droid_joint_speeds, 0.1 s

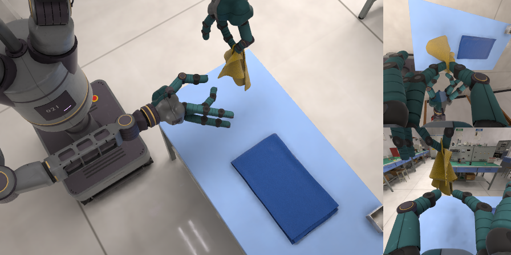R joints 12 96 59 101 -26 -3 13, 519 549 1127, -1 99 -15, 100 1 1, 32, tips 0 -32 231, 37 163 208, 0 28 233, -37 164 207. L joints -14 14 -69 99 -165 -51 -53, 494 691 1257, 23 1 -97, 96 14 23, 0, tips 0 17 232, 37 -124 232, 0 -11 236, -37 -124 232. Torso joints 213. Camera 1093 177 2396, -34 17 -93, 54 84 -5

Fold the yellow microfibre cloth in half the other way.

[-0.15, 0.10, 0.06, -0.18, 0.00, 0.03, 0.00, 0.81, 0.000, 0.000, 0.000, 0.000, 0.000, 0.000, 0.000, 0.000, 0.000, 0.000, 0.000, 0.000, 0.00, 0.00, 0.00, 0.00, 0.00, 0.00, 0.00, 1.00, 0.000, 0.000, 0.000, 0.000, 0.000, 0.000, 0.000, 0.000, 0.000, 0.000, 0.000, 0.000, 0.000]
